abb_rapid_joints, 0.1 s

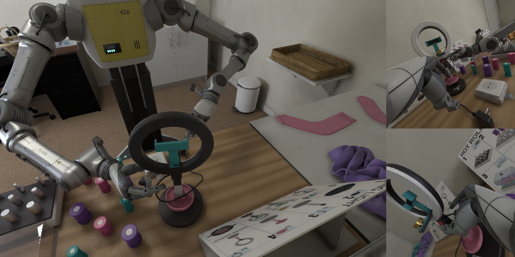R joints 43 39 -56 77 -124 -12 -87, 715 -10 959, 20 98 0, 98 -20 0, 30, tips 13 19 134, 16 83 135, 7 47 80, -11 43 71. L joints 26 63 -59 122 2 -17 71, 554 137 916, 23 -48 -84, -73 48 -48, 46, tips 12 -8 134, 16 -94 136, 7 -47 80, -11 -43 71. Torso joints 747. Base. Camera 1039 -24 1405, -70 26 -66, 37 93 -3
T_ROB_R: MoveAbsJ [42.9,38.9,-56.1,77.0,-124.2,-11.5,-87.2], vmax, fine, tool0;
T_ROB_R: g_MoveTo 30.2;
T_ROB_R: Set_thumb [13.4,18.6,133.6];
T_ROB_R: Set_index [16.2,83.1,135.3];
T_ROB_R: Set_middle [6.6,46.9,79.8];
T_ROB_R: Set_ring [-10.7,43.5,71.5];
T_ROB_L: MoveAbsJ [26.0,63.2,-59.0,121.5,1.9,-16.8,70.9], vmax, fine, tool0;
T_ROB_L: g_MoveTo 45.9;
T_ROB_L: Set_thumb [11.6,-8.0,133.7];
T_ROB_L: Set_index [16.2,-93.5,135.5];
T_ROB_L: Set_middle [6.8,-46.7,80.4];
T_ROB_L: Set_ring [-10.7,-42.9,71.3];
Set_torso [747.3];
Set_base [0.0,0.0,0.0];

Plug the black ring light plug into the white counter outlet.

T_ROB_R: g_MoveTo 30.4;
T_ROB_R: Set_thumb [12.8,18.3,133.5];
T_ROB_R: Set_index [16.0,83.3,135.2];
T_ROB_R: Set_middle [6.6,47.0,79.6];
T_ROB_R: Set_ring [-10.7,43.2,70.7];
T_ROB_L: MoveAbsJ [23.3,62.9,-57.4,122.2,5.0,-18.6,75.0], vmax, fine, tool0;
T_ROB_L: g_MoveTo 45.8;
T_ROB_L: Set_thumb [11.1,-7.6,133.6];
T_ROB_L: Set_index [16.2,-93.8,135.8];
T_ROB_L: Set_middle [6.8,-46.7,79.6];
T_ROB_L: Set_ring [-10.7,-42.9,71.4];
Set_base [-0.1,0.0,0.0];
